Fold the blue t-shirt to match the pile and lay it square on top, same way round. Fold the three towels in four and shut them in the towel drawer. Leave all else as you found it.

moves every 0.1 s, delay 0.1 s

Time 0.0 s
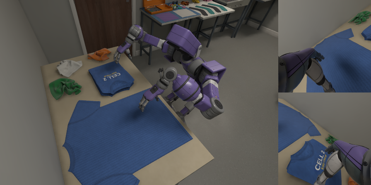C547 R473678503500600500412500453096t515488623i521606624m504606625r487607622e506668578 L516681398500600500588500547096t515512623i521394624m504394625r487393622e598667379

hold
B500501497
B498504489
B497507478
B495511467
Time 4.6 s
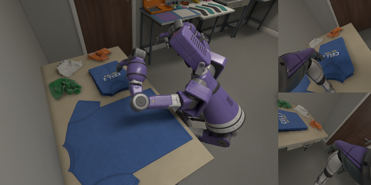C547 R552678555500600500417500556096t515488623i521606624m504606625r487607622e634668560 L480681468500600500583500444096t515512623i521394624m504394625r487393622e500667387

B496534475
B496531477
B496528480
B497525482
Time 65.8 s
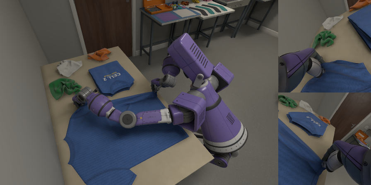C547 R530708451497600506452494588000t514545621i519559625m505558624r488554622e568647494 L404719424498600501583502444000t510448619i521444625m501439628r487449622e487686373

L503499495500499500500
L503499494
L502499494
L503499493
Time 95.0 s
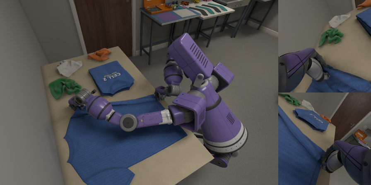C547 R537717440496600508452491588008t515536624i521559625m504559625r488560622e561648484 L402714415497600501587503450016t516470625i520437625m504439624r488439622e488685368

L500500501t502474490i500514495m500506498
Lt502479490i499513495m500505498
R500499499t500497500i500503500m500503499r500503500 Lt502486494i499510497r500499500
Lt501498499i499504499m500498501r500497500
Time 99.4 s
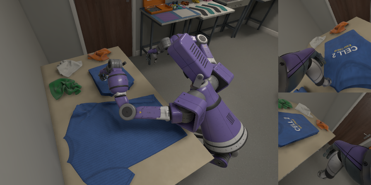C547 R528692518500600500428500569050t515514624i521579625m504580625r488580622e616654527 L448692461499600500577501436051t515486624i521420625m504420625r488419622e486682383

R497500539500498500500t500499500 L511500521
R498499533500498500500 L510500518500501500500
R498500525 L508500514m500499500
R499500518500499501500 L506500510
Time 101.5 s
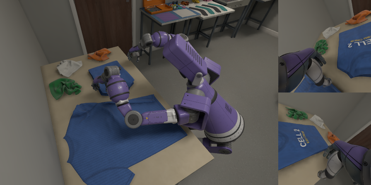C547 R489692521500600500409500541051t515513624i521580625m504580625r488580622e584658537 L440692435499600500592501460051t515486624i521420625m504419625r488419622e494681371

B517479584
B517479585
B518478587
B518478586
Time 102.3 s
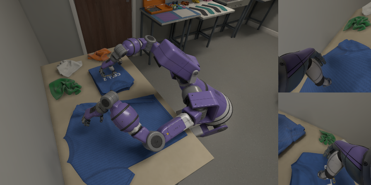C547 R444692469500600500400500494051t515513624i521580625m504580625r488580622e521658529 L440692371499600500600501508051t515486624i521420625m504419625r488419622e518681340

B515480578
B514481574
B513483567
B512484560
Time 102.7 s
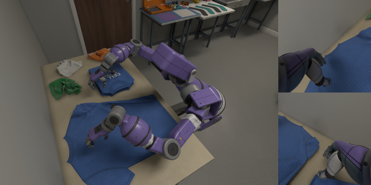C547 R433692440500600500404500472051t515513624i521580625m504580625r488580622e494658515 L451692343499600500596501529051t515486624i521420625m504419625r488419622e535681330

B511486555
R500500500 B509488547
B508490539
B506492531
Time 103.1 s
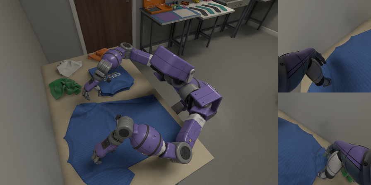C547 R429692421500600500409500459051t515513624i521580625m504580625r488580622e477658501 L461692328499600500591501542051t515486624i521420625m504419625r488419622e547681325

B504494522
B502496513
hold
hold
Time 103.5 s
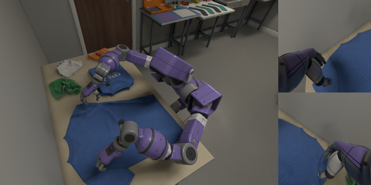C547 R428692411500600500412500453051t515513624i521580625m504580625r488580622e471658495 L466692320499600500588501548051t515486624i521420625m504419625r488419622e553681324

hold
hold
R496501498 L496501499
R490501496 L491501498
R484503493 L485503496
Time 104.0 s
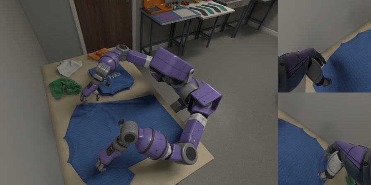C547 R428692411500600500412500453051t515513624i521580625m504580625r488580622e471658494 L466692320499600500588501548051t515486624i521420625m504419625r488419622e552681324

R480505492 L481504494
R475508490 L476508493
R471510488 L473511493
R469515487 L471515493
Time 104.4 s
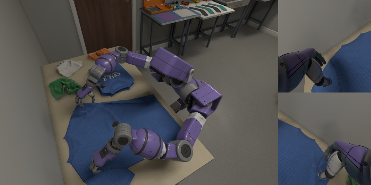C547 R420694408501600500412501453051t515513624i521580625m504580625r488580622e469659489 L458694318500600500588500548051t515486624i521420625m504419625r488419622e547680328

R470518487 L472517493
R473521488 L474521493
R476523489t500499500i500502500m500502500r500502500 L477524493t500501500i500499500
R480528490 L481528495
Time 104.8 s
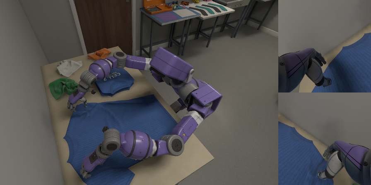C547 R408701403501600500412501453051t515513624i521580625m504580625r488580622e468663478 L447701316500600500588500548051t515486624i521420625m504419625r488419622e538679334

R484531492499500502500t500498500i500503500m500502500r500503500 L484531496499500501500r500499500
R489529494 L489530497499501502500
R493524497499500502500t500498500m500502500 L493526499
R497518498499500502500 L497519499
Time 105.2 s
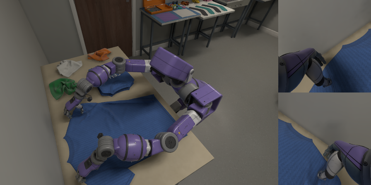C547 R401712399500600499412499453056t515512624i521583625m504582625r488583622e467669472 L440712314499600499588501548053t515487624i521419625m504419625r488419622e534683339

R498513499 L498513500499500501500
R499508500500500501500 L499507500
hold
hold
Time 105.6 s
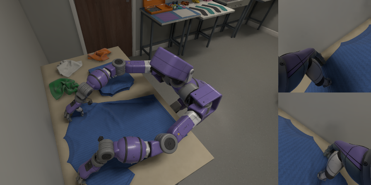C547 R400718399498600499412498453058t515511624i521583625m504584625r488584622e467672472 L439718314498600498588503547053t515487624i521419625m504419625r488418622e534686339

hold
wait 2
R500501500 L500501500
R500502500 L500502500
R500503500 L500503500
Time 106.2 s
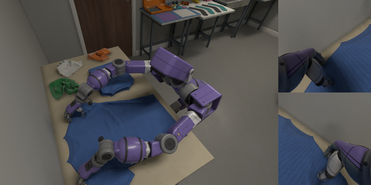C547 R400719399498600499412497452058t515511624i521583625m504584625r488584622e467672472 L439719314498600498588503547053t515487624i521419625m504419625r488418622e534686339

R500503500 L500503500
L500502500
R500502500 L500502500
R500502500 L500502500
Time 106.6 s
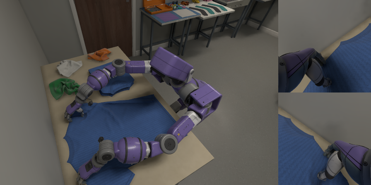C547 R400719399498600499412497453058t515511624i521583625m504584625r488584622e467672472 L439720314498600498588503547053t515487624i521419625m504419625r488418622e534687339

R500503500 L500503499
R500503499t501499500
Rt501504500i500498500m500499500r500496500 Lt500496500i500502500m500501500r500505500
Rt501513499i500493500m500497500r500494500 Lt501489499i500506500m500503500r500506500
R500503500t502522497i499488499m500494499 Lt501482497i500510499m500505499
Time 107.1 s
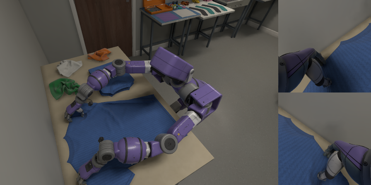C547 R400720399498600499412497453058t514510624i521583625m504584625r488584622e467673472 L439720314498600499588503547052t515487624i521419625m504419625r488419622e534687339

Rt502522496i499488498m500493499r500496500 L499503500t501484497i500509499m500505499r500504500
Rt501514498i500491499m500493500r500494500 Li500506499m500505499r500505500
Rt500503500i500496500m500495500r500493500 Lt500498500m500504500r500506500
R499502500t499497502m500496501r500493500 Lt500502502i500501501r500505500
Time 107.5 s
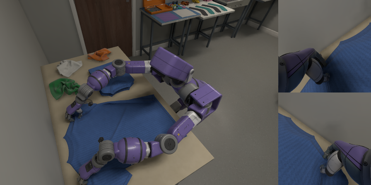C547 R400720399498600499412497452025t516533621i520569624m504576624r488576622e467673472 L439720314498600499588503547028t516471622i521429624m504425624r488426622e534687339

Rt499496502r500494500 L500502500t500503502m500501501
Rt499496502i500500501 Lt500503501m500501500r500503500
Rt499496501m500498500r500497500 Lm500502501r500503500
R500503500t499495501i500501500m500499500r500499500 Lt500503501r500502500
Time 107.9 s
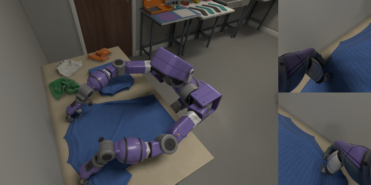C547 R400720399497600498412497452023t516532623i521568625m504572625r488568622e467673472 L439720314497600498588503547027t516472623i521430625m504428625r488432622e534687339

Rt499491501i500504500m500501500r500504500 Lt500506501i500498500m500499500r500497500
Rt499488501i500507500m500504500r500509500 Lt499508501i500495500m500497500r500492500
Rt500487501i500508500m500505500r500509500 Lt500509501m500496500r500492500
R500503500t500488501r500506500 Lt500509501i500496500
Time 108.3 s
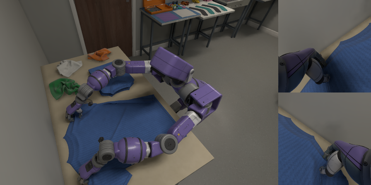C547 R400720399498600498412497453033t515526623i521573625m504574625r488573622e467673472 L439720314497600498588503547033t515475624i521427625m504427625r488428622e534687339

Rt500489501 Lt500508501r500498500
R500503500t500490501 Lt500508501
Rt500491501 Lt500507501
R500503500t500499501r500496500 Lt500499500i500501500m500501500r500504500
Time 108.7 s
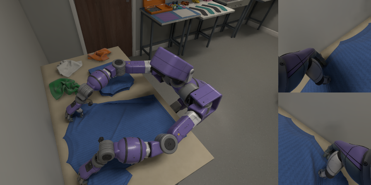C547 R400720399498600499412497453045t515517624i521577625m504577625r488577622e467673472 L439720314498600498588503547040t515480624i521425625m504425625r488425622e534687339

Rt501513499i500494500m500497500r500495500 L500503500t501489498i500506499m500503499r500505500
R500503500t502527494i500487498m500493498 Lt502480496i500510499m500506499
Rt504538487i500480495m501489497 Lt502477494i500512497m500506498r500502500
Rt503528489i500483495m501489497r500496500 Lt502477492i500514496m500508498r500503500
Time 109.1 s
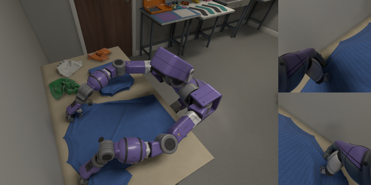C547 R400720399498600499412498452029t515528623i521571624m504573625r488573622e467673472 L440720314498600499588503547027t516471623i521430625m504428625r488429622e534687339

Rt501509498i500492499m500493500r500494500 Lt501490497i500508498m500506499r500505500
Rt499497503i500497501m500498501r500493500 L500501499t500502502i500501501m500503501r500505500
R500501500t499494504i500499501m500500502r500494500 Lt499507504i500499502r500504500
R500503500t499493503m500499501r500495500 L500502500t499507503r500504500
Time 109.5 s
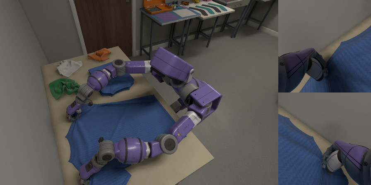C547 R400720399498600499412497453003t517545619i521562624m504564623r488566622e467673472 L439721314498600498588503547005t517457619i521439623m504435624r488435622e534687339

Rt499493503i500500501r500496500 Lt499506503i500498501r500504500
Rt499494503i500501501m500500501r500497500 Lt499505502
Rt499494502i500502501 Lt499504502i500498501m500500501r500502500
Rt499495502i500503501m500501501r500500499 Lt499505501i500498501r500501500
Rt499491502i500505501m500504501r500504500 Lt499507502i500496501m500498501r500497500
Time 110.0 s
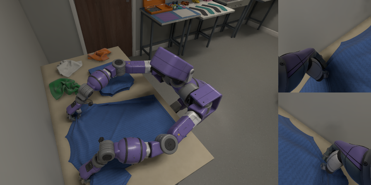C547 R400720399497600498412497453010t516538622i521562625m504563624r488560622e467673472 L439720314497600498588503547012t516463623i521437625m504435625r488439622e534687339

Rt499488502i500507501m500506501r500509500 Lt500510502i500495501m500496501r500493500
Rt499487502i500507501m500506501r500509500 Lt500510501i500494500m500496500r500492500
Rt500487501i500505500m500505500 Lt500511501i500495500m500497500
R500504500t500488501i500503500 Lt500510501m500498500
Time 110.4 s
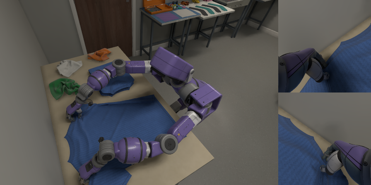C547 R400720399497600498412497453023t515531623i521569626m504569625r488569621e467673472 L439720314497600498588503547022t515469623i521432625m504432625r488432622e534687339

R500503500t500489501i500502500m499503500 Lt500510501m500499500
Rt500490501m499501500 L500503500t500509501i500499501
Rt500498501i500499500r500496500 Lt500503501i500499500r500503500
Rt501514497i500492498m500496499r500495500 Lt501487498i500506499m500504499r500505500
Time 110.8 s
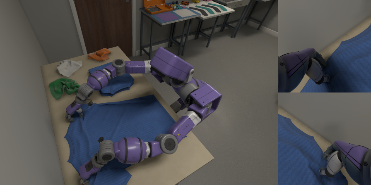C547 R400720399498600499412497453033t515523624i521571625m504571625r488571621e467673472 L439720314498600498588503547029t515475624i521430625m504431625r488431622e534687339

Rt502528492i500484496m501492498 Lt503473492i500514496m500508498r500504500
Rt504536485i499480493m501489496 L499503499t504463484i499520493m500511496
Rt503526488i499484494m501491497r500497500 Lt503473487i499516494m500510497r500503500
Rt502516493i500488496m500494499r500496500 Lt502485494i500511497m500506499r500504500
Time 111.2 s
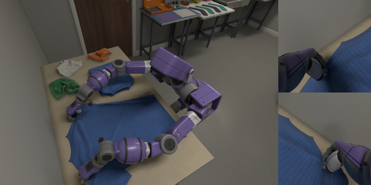C547 R400721399498600499412497453001t516545618i520560623m504562622r488566621e467673472 L439721313498600499588503547000t516454618i520440623m504439622r488435622e534687339

R499502500t502511496i500489497m500498501r500496500 L500501500t502490496i500509498m500503500
Rt501506498i500491498r500496500 L500502500t501495498i500508498m500502500r500504500
Rt500501500i500493499m500500501r500496500 Lt500499500i500506499m500501500r500504500
R500503500t499498502i500495500 L500503500t499502502i500503500m500500501
